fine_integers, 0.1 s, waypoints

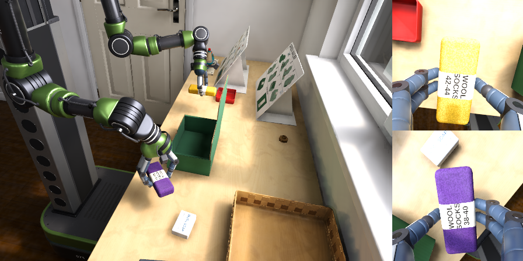R 453 -269 100, 7 -13 -99, -77 -64 3, 46, tips 0 -31 144, 12 32 146, -12 32 146. L 482 294 121, 15 3 -99, 3 -100 -2, 48, tips 0 31 145, 12 -34 147, -12 -34 146. Base. Camera 650 -796 698, -14 79 -60, 98 21 5
45335,-26919,9982,27603,-12909,1862,4621,0,-3145,14434,1151,3180,14649,-1151,3192,14637,48193,29358,12107,-31055,-482,-2328,4786,0,3099,14471,1152,-3382,14670,-1152,-3411,14638,0,0,0

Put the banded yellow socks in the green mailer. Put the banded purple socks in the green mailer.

48940,-14919,11982,30391,-5835,2173,3128,0,-2155,14226,1152,2435,14496,-1151,2468,14449,50088,24239,13507,-31278,177,-2212,3316,0,2085,14284,1151,-2593,14476,-1151,-2618,14530,-50,-19,-1
